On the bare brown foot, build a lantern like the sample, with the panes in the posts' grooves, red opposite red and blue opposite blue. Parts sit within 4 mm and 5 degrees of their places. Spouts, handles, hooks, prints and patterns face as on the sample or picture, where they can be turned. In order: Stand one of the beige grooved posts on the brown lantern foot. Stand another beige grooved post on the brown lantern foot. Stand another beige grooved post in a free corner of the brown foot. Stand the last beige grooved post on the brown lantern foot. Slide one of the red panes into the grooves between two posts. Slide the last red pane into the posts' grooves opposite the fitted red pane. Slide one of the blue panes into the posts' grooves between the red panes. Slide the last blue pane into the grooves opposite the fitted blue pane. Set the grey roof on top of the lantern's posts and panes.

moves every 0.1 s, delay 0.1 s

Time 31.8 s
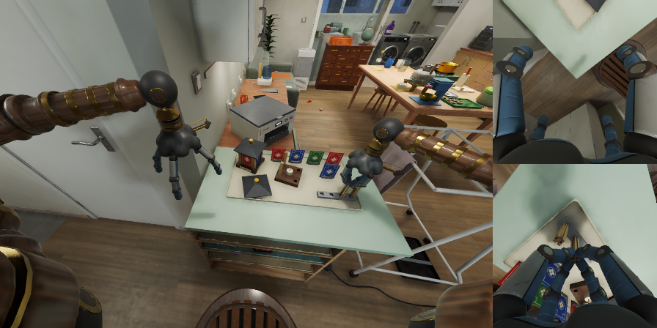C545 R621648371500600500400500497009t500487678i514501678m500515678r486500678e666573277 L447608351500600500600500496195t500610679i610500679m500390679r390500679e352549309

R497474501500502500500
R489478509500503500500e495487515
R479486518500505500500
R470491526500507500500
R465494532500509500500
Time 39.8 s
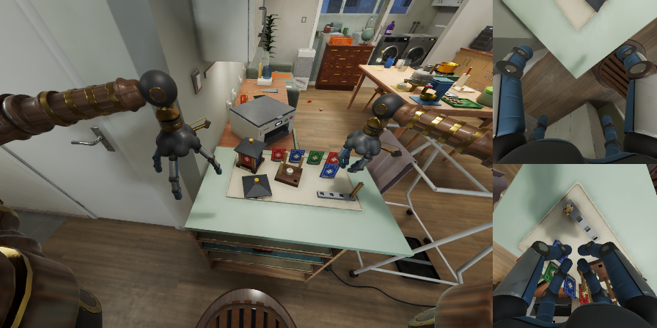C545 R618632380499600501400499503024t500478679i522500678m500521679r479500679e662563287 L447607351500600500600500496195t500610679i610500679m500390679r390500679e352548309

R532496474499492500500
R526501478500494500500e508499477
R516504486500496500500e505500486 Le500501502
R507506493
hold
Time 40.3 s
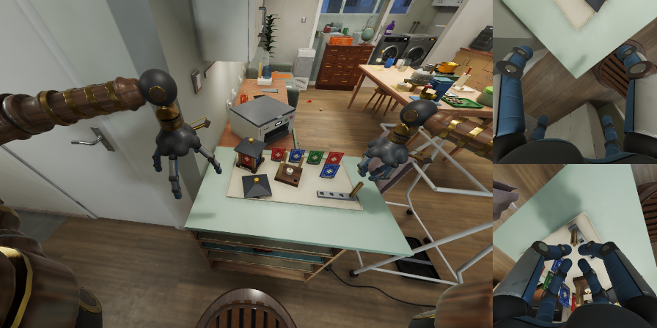C545 R632633370499600501400499491025t500478679i522500679m500522679r478500679e668565271 L447607351500600500600500496195t500610679i610500679m500390679r390500679e352549310

R500501499500500499500
hold
hold
hold
hold
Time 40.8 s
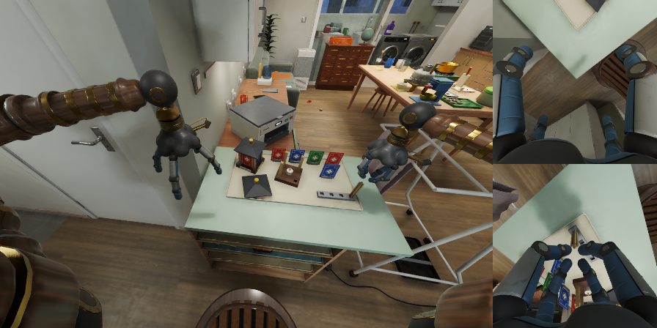C545 R633634369500600501400500491025t500478679i522500679m500522679r478500679e668565270 L447608351500600500600500496195t500610679i610500679m500390679r390500679e352549310

hold
hold
hold
R498499500
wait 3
R499504499500501500500
R499510499
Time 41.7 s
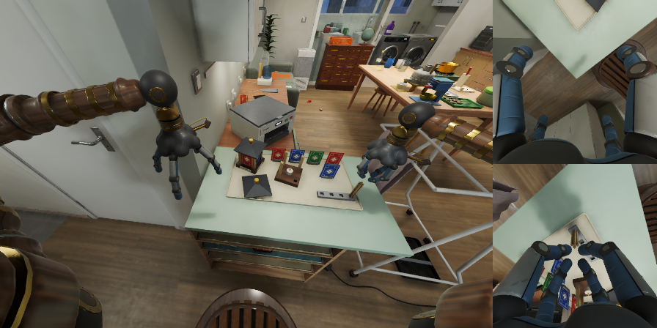C545 R632634369500600501400500491025t500478679i522500679m500522679r478500679e668565271 L447608351500600500600500496195t500610679i610500679m500390679r390500679e352549310

R499518500499502500500
R498524500500503500500
R498522500
R499517499t500503500i498500500m500497500r503500500e498507505
R500512499t500506500i495500500m500495500r505500500
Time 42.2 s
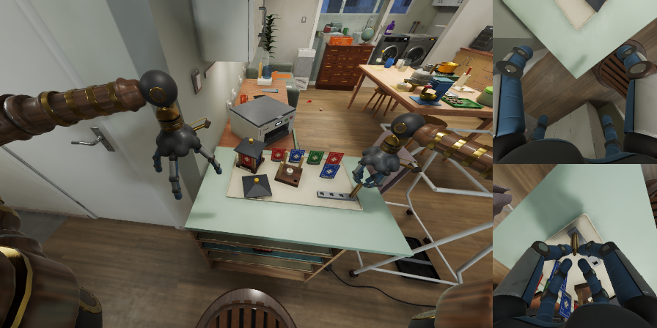C545 R632643370500600500400500494025t500478679i522500679m500522679r478500679e668572271 L447608351500600500600500496195t500610679i610500679m500390679r390500679e352549309

R500509499m500495500r505500500
R499505499t500506500i495500500m500494500r506500500 L499500499
Rt500506500i495500500m500494500r506500500
R499499499t500501500i495500500m500499500r503500500
Rt500507496i491500495m500490494r509500494
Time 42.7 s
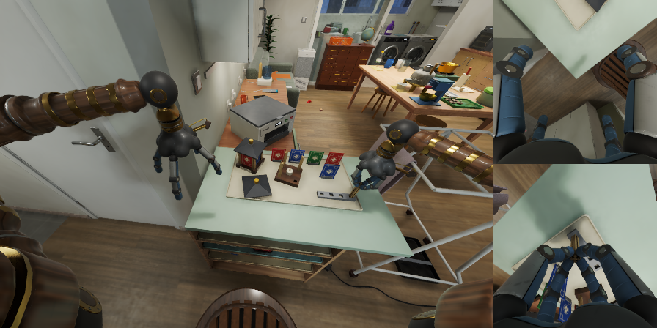C545 R632650370500600500400500495013t500485680i517500679m500517680r484500680e668574271 L447608351500600500600500496195t500610679i610500679m500390679r390500679e352549310

Rt500517488i477500484m500475483r524500483
Rt500527481i465500472m500463471r537500471
R499498499t500528480i463500470m500461469r539500469
R499492499t500527481i464499471r538500470
R499486499i464499472
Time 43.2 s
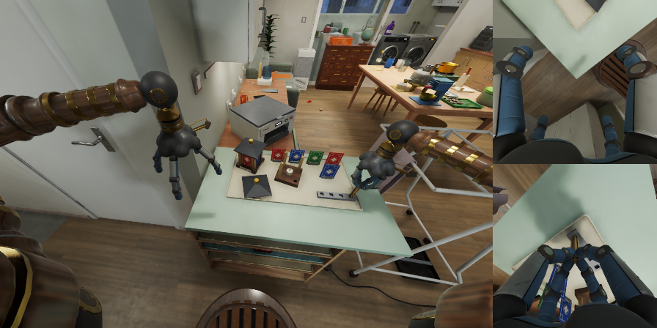C545 R632650370500600500400500495009t500486678i514500678m500515678r486500678e668574271 L447608351500600500600500496195t500610679i610500679m500390679r390500679e352549309

R498478499
R494473500499502500500
R482478505499504500500e495487517
R467487511500506500500e492491525
R456492515500508500500e488496532
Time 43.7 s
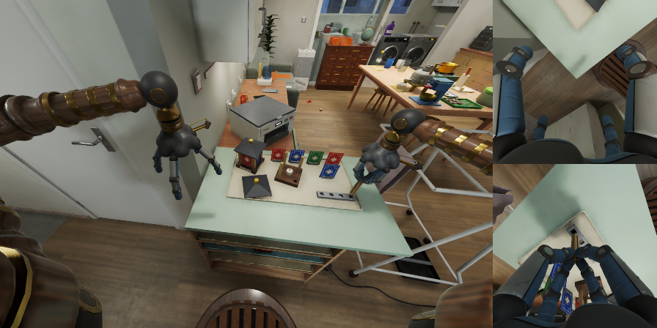C545 R630640370500600500400500497009t500486678i514500678m500515678r486500678e667569274 L447608351500600500600500496195t500610679i610500679m500390679r390500679e352550310

R450494517500509500500e485499537
R448495517500510500500e482500539
R448496517500510500500e480500540
R448496517500510500500e477499541
R448496517500510500500e476500539
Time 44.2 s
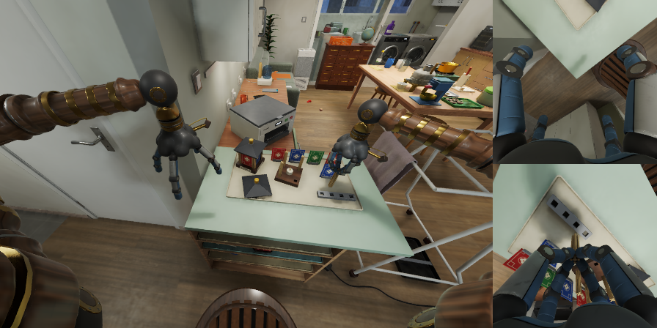C545 R602636380500600499401500515009t500486678i514500678m500515678r486500678e659566293 L447608351500600500600500496195t500610679i610500679m500390679r390500679e352549309

R449496516501510501500e473500539
R450496516501510501500e473500536
R453497516500509500500e472501535
R458500514500508500500e473500530
R471507509501506500500
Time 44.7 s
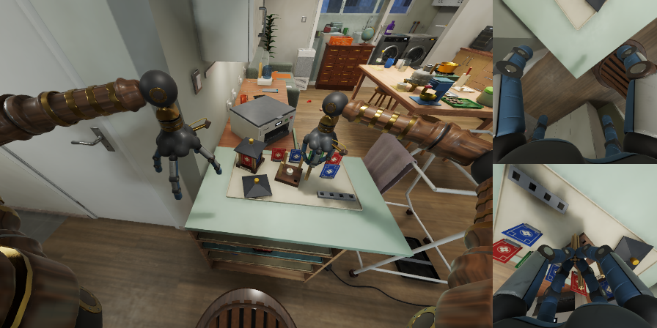C545 R574635390500600499406501534009t500486678i514500678m500515678r486500678e644566313 L447608351500600500600500496195t500610679i610500679m500390679r390500679e352549309

R485510504
R495510501501501501500
R499510499
R501506499
hold
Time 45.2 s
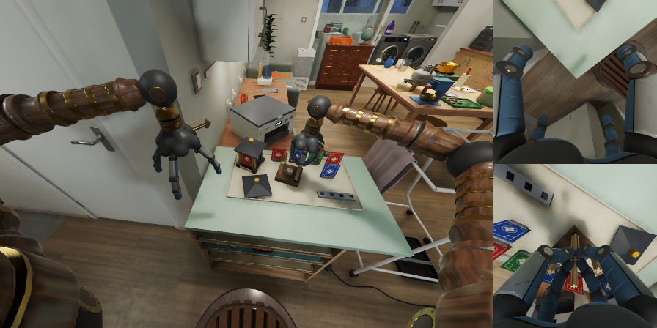C545 R566639393500600500408500540009t500486678i514500678m500515678r486500678e639568318 L447607351500600500600500496195t500610679i610500679m500390679r390500679e352549309

hold
hold
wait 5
R501499498
hold
hold
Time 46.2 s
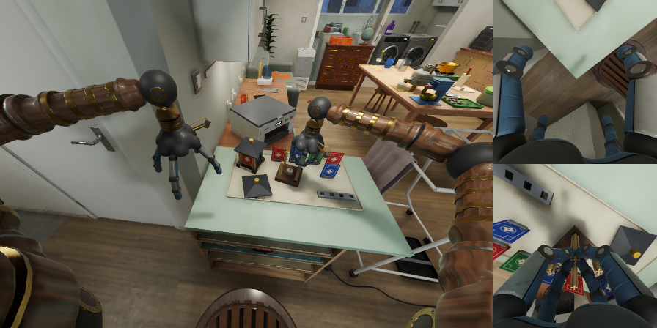C545 R566640392500600500408500540009t500486678i514500678m500515678r486500678e639568318 L447608351500600500600500496195t500610679i610500679m500390679r390500679e352549309

hold
R501502500500501500500
R501505500
R501507500i464500472m499462470r538499470
R501506499
R500505499
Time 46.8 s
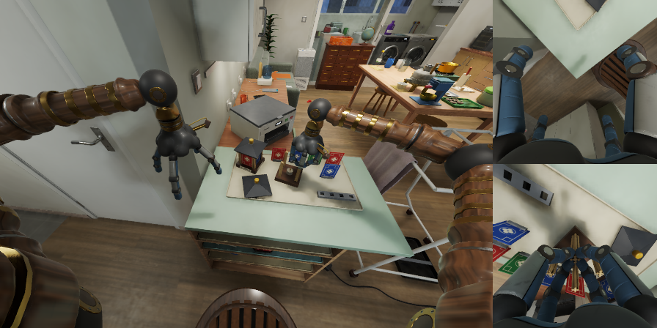C545 R566642393500600500409500540009t500486678i514500678m500515678r486500678e639570318 L447608351500600500600500496195t500610679i610500679m500390679r390500679e352549309

R500503499
R500503498
hold
hold
hold
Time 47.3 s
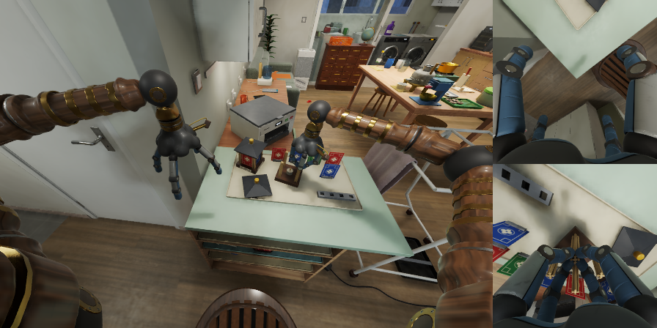C545 R567643393500600500409500540008t500486678i514500678m500515678r486500678e640571318 L447608351500600500600500496195t500610679i610500679m500390679r390500679e352549309

R500499499
R500496499
R500493499
R500491499
R500494498
hold
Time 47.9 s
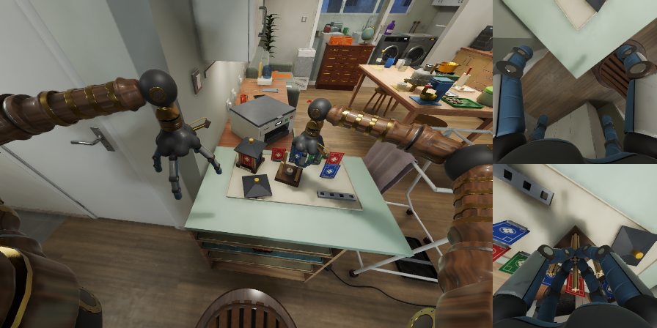C545 R566641393500600500409500540009t500486678i514500678m500515678r486500678e639570318 L447607351500600500600500496195t500610679i610500679m500390679r390500679e352549309

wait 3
R500499499
hold
hold
R500502499
R500506500500499500500e497500503
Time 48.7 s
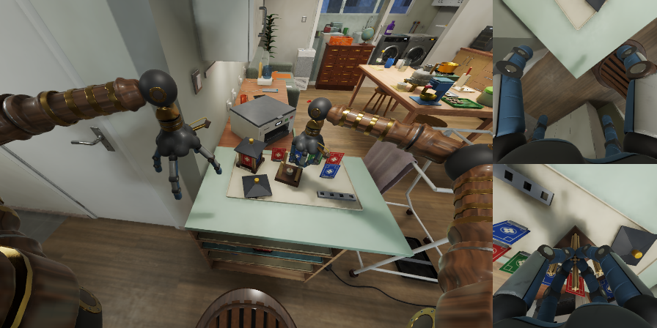C545 R566641393500600500409500540009t500486678i514500678m500515678r486500678e640569318 L447608351500600500600500496195t500610679i610500679m500390679r390500679e352549309

R499507500e497500503
R500504499e498503502
R500502499
hold
hold
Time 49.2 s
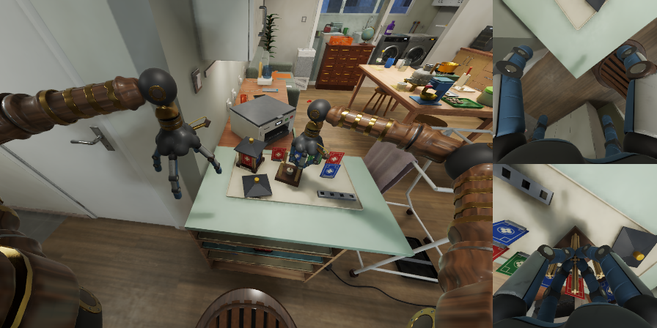C545 R566643393500600500408500540009t500486678i514500678m500515678r486500678e639569318 L447607351500600500600500496195t500610679i610500679m500390679r390500679e352549309

Rt499527481i465499473
R500501499
R500499498
R500496498
R500493499
R500491499
R500493499
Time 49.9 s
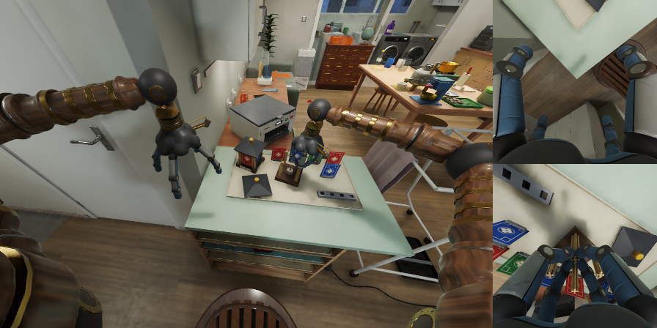C545 R566642393500600500408500540009t500486678i514500678m500515678r486500678e639568318 L447607351500600500600500496195t500610679i610500679m500390679r390500679e352549309

hold
hold
hold
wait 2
R500502498
R501505498500499500500
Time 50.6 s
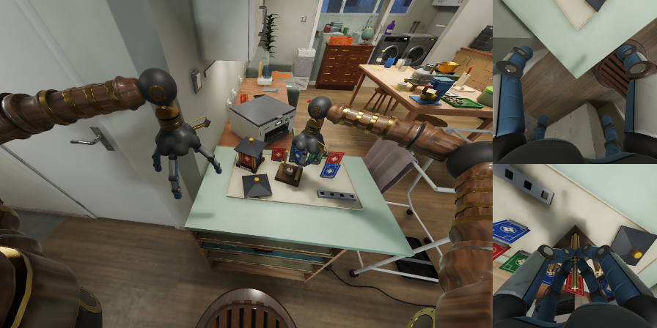C545 R566640393500600500408500540009t500486678i514500678m500515678r486500678e639568318 L447607351500600500600500496195t500610679i610500679m500390679r390500679e352549309

R501506499
R500505499
R500504499
R500503499
hold
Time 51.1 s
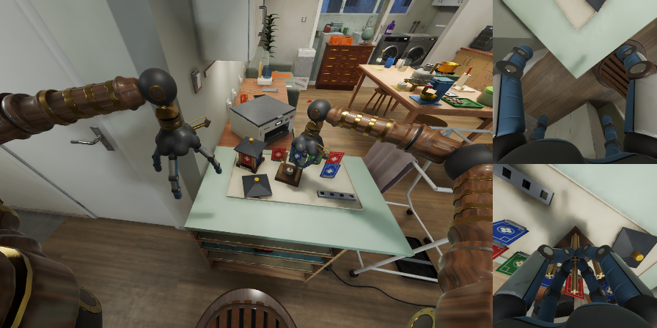C545 R566643393500600500408500539009t500486678i514500678m500514678r486500678e639570318 L447607351500600500600500496195t500610679i610500679m500390679r390500679e352549309

hold
R500500499
R500497499
R500494499
R500492499
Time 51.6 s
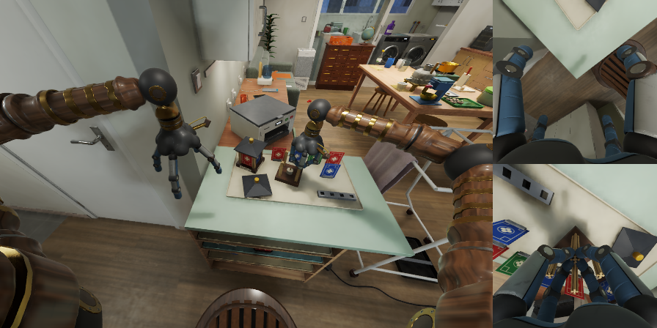C545 R566642393500600499408500539009t500486678i514500678m500515678r486500678e639569318 L447607351500600500600500496195t500610679i610500679m500390679r390500679e352549309

R500493498
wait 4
Rt499527481m499462471r538500470
Rt499527481
Rt499527481
R500500499t499527480
R501503500t499527480
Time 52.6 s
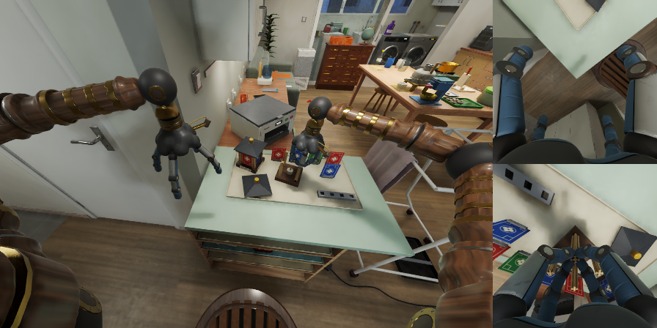C545 R566640393500600500408500539009t500486678i514500678m500515678r486500678e639569318 L447607351500600500600500496195t500610679i610500679m500390679r390500679e352549309

R501506500t499527481
R500506499t499527481
R500505499t499527481e498500502
Rt499527481e498498502
Rt499527481
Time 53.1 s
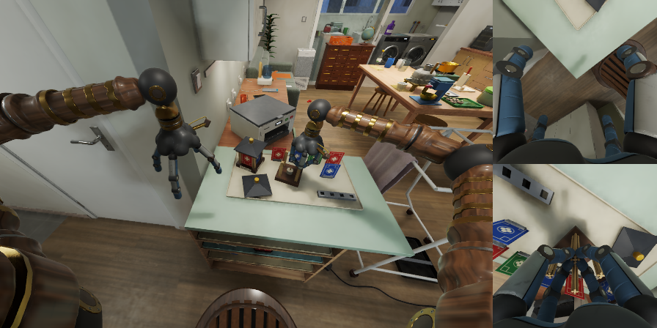C545 R566642393500600500408500539008t500487678i514500678m500515678r486500678e639569318 L447607351500600500600500496195t500610679i610500679m500390679r390500679e352549309

Rt499527481
Rt499527481
R500503498t499527481
R500506498501500500500t499527481
R500510498t499527481
R500514497501500500500t499527481
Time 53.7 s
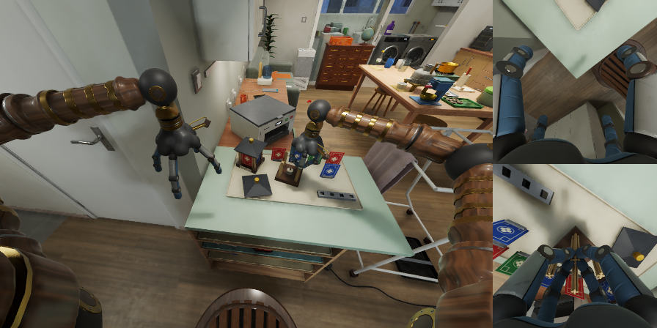C545 R566643393500600500408500539008t500487678i514500677m500515678r486500678e640569318 L447607351500600500600500496195t500610679i610500679m500390679r390500679e352549309

R500518497501500500500t499527481
R501520497501500500500i464499472m500462470
R501519497
R501515498
R501512498
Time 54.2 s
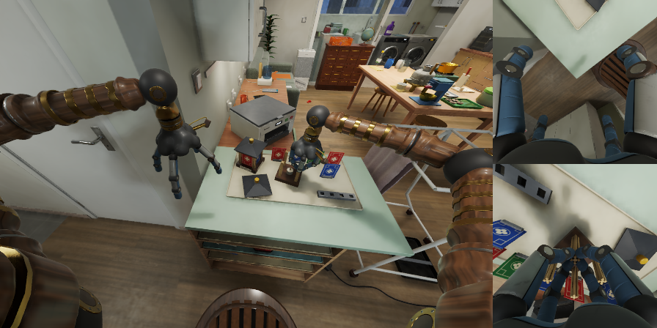C545 R566647393500600503408499539008t500487678i514501677m500515678r486500678e640572318 L447607351500600500600500496195t500610679i610500679m500390679r390500679e353549310

hold
hold
R501507498t500514492i480500488m500479487r521500487
R501503498t500501500i499500500m500499500r501500500
R501502498t500499500i501500500m500501500r499500500
Rt500499500r499500500
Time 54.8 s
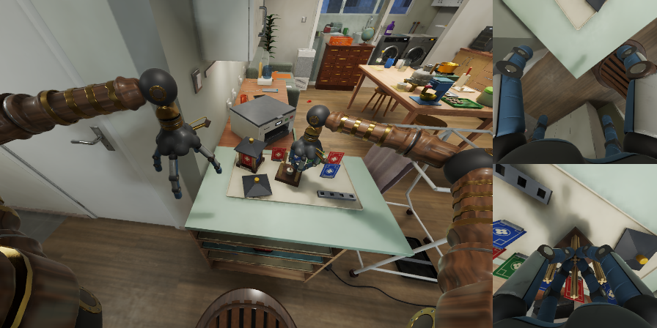C545 R566647393500600502408499539011t500485679i516501678m500516679r485501679e640572317 L447607351500600500600500496195t500610679i610500679m500390679r390500679e353549310

Rt500498499i501500499m500501499r499500499
Rt500498499i502500499m500502499r498500499
Rt500491500i509500500m500508500r492500500
Ri511499501m500509500r490499500
Ri506499502m500506501r493499501
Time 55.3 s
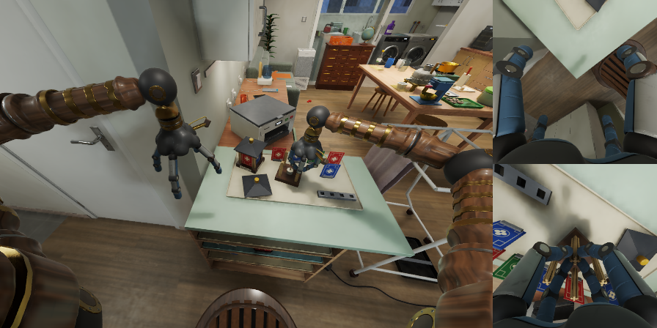C545 R566648392500600502408499539023t500479678i521501677m500521678r479501678e640572317 L447607351500600500600500496195t500610679i610500679m500390679r390500679e352549309

R500498499m500502501r497500501
R500494499r500500501
R500489500500501500500i499500500
R502482500e498489502
R506477502500502500500t500502500i497500500m500497500r503500500
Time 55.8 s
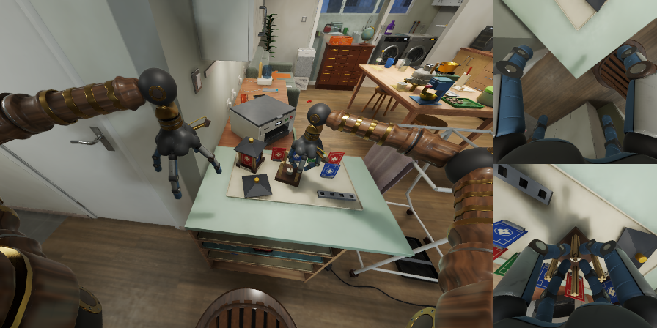C545 R566645392500600502408499539030t500475679i525500679m500525679r475500679e640572317 L447607351500600500600500496195t500610679i610500679m500390679r390500679e352549309

R518479509500505500500t500502499i496500498m500496498r505500498
R530487516500507500500t500511494i483500491m500483491r517500491
R539491522500508500500t500501500i499500499m500499499r501500499e502496499
R543494525499509500500t500506497i490500495m500490495r510500495e500496499
R544495525500509500500t500512494i483500490m500483490r517500490e499497501
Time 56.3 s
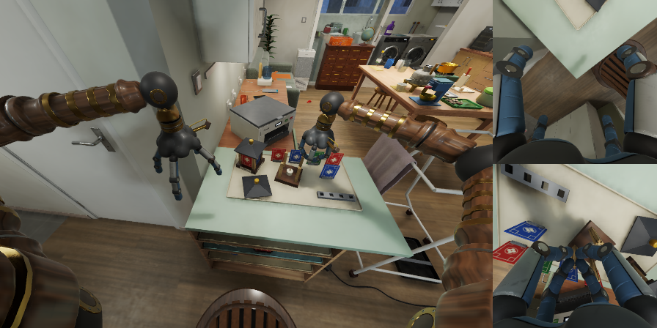C545 R579638400500600502412499548013t500482675i515500674m500515674r486500674e642568315 L447609351500600500600500496195t500610679i610500679m500390679r390500679e352550309

R544495524500509500500t500518489i474500483m500474483r526500483e498498502
R544496524500510500500t500492504i510501505m500509505r491501505e496501504
R544496525501510499500t500493504i509501505m500508505r492501505e493501508
R544497524501509499500t500493505i511500506m501511506r489500506e491499510
R543497524500509499500t500499501i502500501m500501501r498500501e487498513
